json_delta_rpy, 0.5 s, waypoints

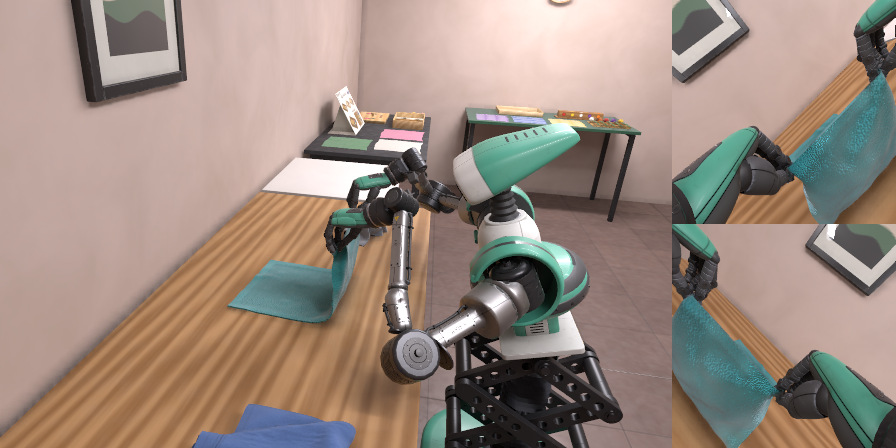R 500 -116 1015, 32 10 -94, 90 29 33, 0, tips 15 46 123, 23 54 127, 4 44 122, -12 47 122, -28 49 109. L 503 119 1017, 31 -10 -95, -90 29 -32, 0, tips 16 -42 125, 22 -53 126, 5 -51 126, -12 -47 122, -28 -49 110. Base. Camera 298 1209 1540, 18 -90 -39, -98 -21 3

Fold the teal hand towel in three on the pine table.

{"right": {"position": {"x": -4.4, "y": -0.1, "z": -4.8}, "rotation": {"roll": -0.4, "pitch": 0.9, "yaw": 0.0}, "thumb": {"thumb_x": 6.1, "thumb_y": 33.7, "thumb_z": -19.8}, "index": {"index_x": -4.7, "index_y": -26.7, "index_z": -12.8}, "middle": {"middle_x": 0.9, "middle_y": -3.8, "middle_z": -2.2}, "ring": {"ring_x": 0.0, "ring_y": 0.5, "ring_z": 0.0}, "little": {"little_x": 0.1, "little_y": 0.0, "little_z": 0.0}}, "left": {"position": {"x": -5.0, "y": -0.1, "z": -4.7}, "rotation": {"roll": 0.5, "pitch": 0.8, "yaw": 0.0}, "thumb": {"thumb_x": 4.7, "thumb_y": -38.8, "thumb_z": -22.0}, "index": {"index_x": -4.2, "index_y": 25.5, "index_z": -12.5}, "middle": {"middle_x": -0.7, "middle_y": 10.3, "middle_z": -5.5}, "ring": {"ring_x": 0.0, "ring_y": -0.7, "ring_z": 0.0}, "little": {"little_x": -0.1, "little_y": 0.1, "little_z": 0.0}}}
